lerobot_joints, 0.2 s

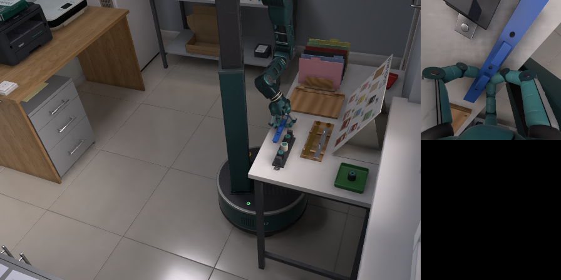R joints 115 -27 121 40 -96 89, 86 -153 762, 0 0 -100, -93 36 0, 14, tips 0 -31 138, 6 4 135, -6 4 135. Torso joints 695. Base. Camera -30 -1585 1986, -11 74 -67, 99 5 -11
{"j1.pos": 115.5, "j2.pos": -26.8, "j3.pos": 121.0, "j4.pos": 40.3, "j5.pos": -96.0, "j6.pos": 89.2, "grip.pos": 9, "thumb_x.pos": 0.0, "thumb_y.pos": -31.2, "thumb_z.pos": 137.6, "index_x.pos": 6.1, "index_y.pos": 3.5, "index_z.pos": 135.4, "middle_x.pos": -6.1, "middle_y.pos": 3.5, "middle_z.pos": 135.1, "t1.pos": 694.6, "forward.pos": 0.0, "left.pos": 0.0, "turn_left.pos": 0.0}

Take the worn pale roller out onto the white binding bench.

{"j1.pos": 115.4, "j2.pos": -26.8, "j3.pos": 120.5, "j4.pos": 40.2, "j5.pos": -95.7, "j6.pos": 89.0, "grip.pos": 0, "thumb_x.pos": 0.0, "thumb_y.pos": -16.3, "thumb_z.pos": 129.3, "index_x.pos": -9.8, "index_y.pos": -6.4, "index_z.pos": 120.0, "middle_x.pos": 9.8, "middle_y.pos": -5.4, "middle_z.pos": 120.7, "t1.pos": 694.6, "forward.pos": 0.0, "left.pos": 0.0, "turn_left.pos": 0.0}
